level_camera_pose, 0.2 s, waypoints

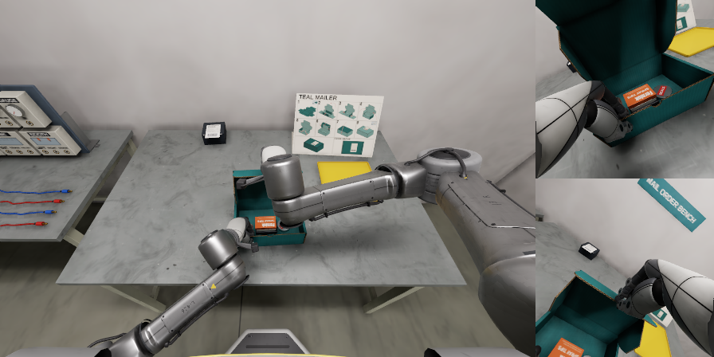R 3 481 438, -2 96 27, -7 -27 96, 0, tips 18 46 134, 26 54 136, 6 51 133, -11 44 67. L -61 710 334, 27 96 3, 4 2 -100, 0, tips 18 -45 133, 23 -57 134, 7 -57 134, -11 -57 131. Base. Head 0 49. Camera 778, 0 75 66, 100 0 0
R501620360498596527493473596000t500500500i500500500m500500500r500500500 L485678334527596503504502400000t500500500i500500500m500500500r500500500 B500500500 E500500

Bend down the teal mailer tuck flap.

R501626359498594534494466594000t501507498i499496498m500502501r500500501 L485681333526597502504501400000t504469484i499516493m499508496r500504498
